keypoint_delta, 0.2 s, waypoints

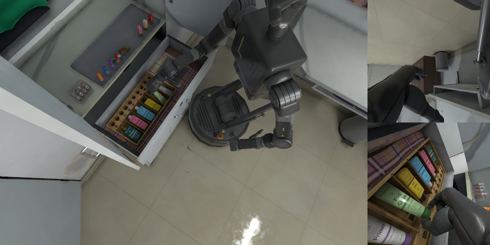R -122 1185 588, -31 91 29, -60 5 -80, 11, tips 15 29 124, 15 66 125, 7 45 63, -10 43 56, -22 42 51. L 622 1260 312, 80 -34 49, -52 -80 31, 96, tips 15 12 123, 21 -106 124, 4 -106 125, -13 -107 122, -28 -104 102. Base. Camera 1815, 7 95 29, 100 -7 0

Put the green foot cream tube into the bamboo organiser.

R487508508510508482524507500t501510498i501490497m500500500r500500500l501499501 L500500500500500500500500500
